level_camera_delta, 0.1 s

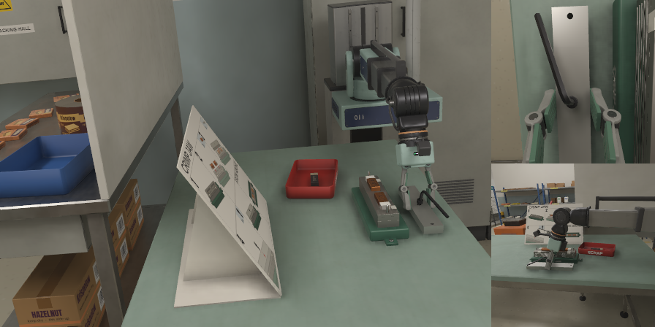R 340 532 1132, 0 94 -34, -100 0 1, 40. Base. Camera 557, -3 34 94, 100 9 0

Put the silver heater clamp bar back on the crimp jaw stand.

R499457500500500500490
